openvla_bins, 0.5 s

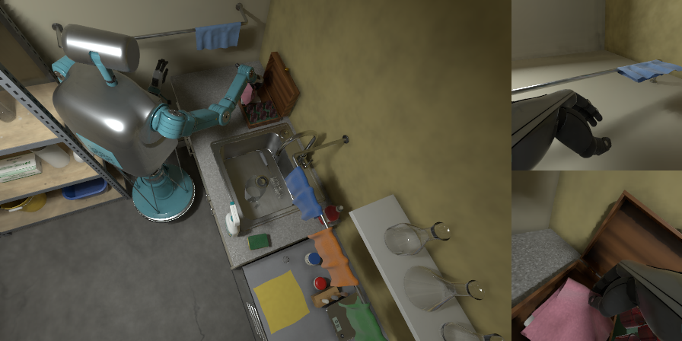R -12 -506 1528, -24 30 93, 88 -35 34, 0, tips 15 46 122, 20 58 126, 3 54 124. L -488 -565 1366, 24 -82 52, -18 49 86, 33, tips 15 -23 124, 21 -71 125, 4 -71 125. Base. Camera 1278, 15 -39 -91

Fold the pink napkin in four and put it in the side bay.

142 129 144 134 135 128 0 128 128 128 128 128 128 128 128 128 128 128 128 128 128 128 87 128 128 128 128 128 128 128 128 128 128 128 128
